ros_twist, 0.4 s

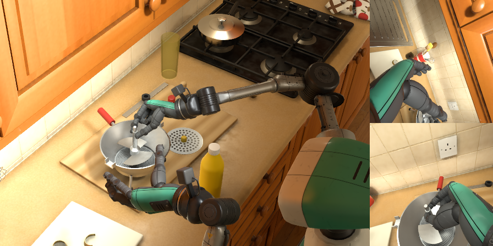R 624 -254 152, 50 58 -65, 75 -66 -1, 2, tips 15 35 124, 16 57 125, 7 46 63, -10 43 55, -22 41 51. L 510 105 415, 56 -83 -5, -74 -53 41, 96, tips 15 12 123, 21 -106 124, 4 -106 125, -13 -107 122, -28 -104 102. Base. Camera 240 917 1307, 15 -72 -67, -97 -25 5

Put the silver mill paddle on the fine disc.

right_twist: {linear: {x: -0.002, y: 0.010, z: -0.011}, angular: {x: 0.00, y: 0.00, z: 0.00}}
right_gripper: {position: 0.000}
right_thumb: {thumb_x: 0.000, thumb_y: 0.000, thumb_z: 0.000}
right_index: {index_x: 0.000, index_y: 0.000, index_z: 0.000}
right_middle: {middle_x: 0.000, middle_y: 0.000, middle_z: 0.000}
right_ring: {ring_x: 0.000, ring_y: 0.000, ring_z: 0.000}
right_little: {little_x: 0.000, little_y: 0.000, little_z: 0.000}
left_twist: {linear: {x: 0.000, y: 0.000, z: 0.000}, angular: {x: 0.00, y: 0.00, z: 0.00}}
left_gripper: {position: 0.096}
left_thumb: {thumb_x: 0.000, thumb_y: 0.000, thumb_z: 0.000}
left_index: {index_x: 0.000, index_y: 0.000, index_z: 0.000}
left_middle: {middle_x: 0.000, middle_y: 0.000, middle_z: 0.000}
left_ring: {ring_x: 0.000, ring_y: 0.000, ring_z: 0.000}
left_little: {little_x: 0.000, little_y: 0.000, little_z: 0.000}
cmd_vel: {linear: {x: 0.000, y: 0.000}, angular: {z: 0.000}}
